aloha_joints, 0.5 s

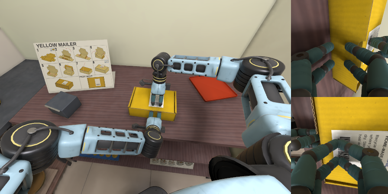R joints 88 56 -97 96 -83 84 -108, 465 -257 86, -14 9 -99, 82 -55 -17, 0, tips 19 -6 131, 19 3 129, -19 3 129, -19 -6 131. L joints 78 -13 -117 91 -164 65 102, 411 -219 42, 68 -46 -57, 47 -32 82, 18, tips 18 16 131, 19 -17 131, -19 -17 131, -19 16 131. Torso joints 674. Base. Camera 124 -34 573, 61 -28 -74, -42 -91 0
[1.358, -0.219, -2.039, 1.586, -2.869, 1.138, 1.780, 0.16, 0.018, 0.016, 0.131, 0.019, -0.017, 0.131, -0.019, -0.017, 0.131, -0.019, 0.016, 0.131, 1.536, 0.980, -1.701, 1.673, -1.446, 1.459, -1.878, 0.00, 0.019, -0.006, 0.131, 0.019, 0.003, 0.129, -0.019, 0.003, 0.129, -0.019, -0.006, 0.131, 0.674, 0.000, 0.000, 0.000]

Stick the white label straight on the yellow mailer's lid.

[1.366, -0.205, -2.037, 1.601, -2.867, 1.138, 1.778, 0.29, 0.018, 0.028, 0.132, 0.019, -0.022, 0.131, -0.019, -0.023, 0.131, -0.019, 0.028, 0.132, 1.540, 0.989, -1.697, 1.695, -1.439, 1.467, -1.865, 0.00, 0.019, 0.015, 0.117, 0.019, -0.024, 0.109, -0.019, -0.023, 0.109, -0.019, 0.026, 0.107, 0.674, 0.000, 0.000, 0.000]
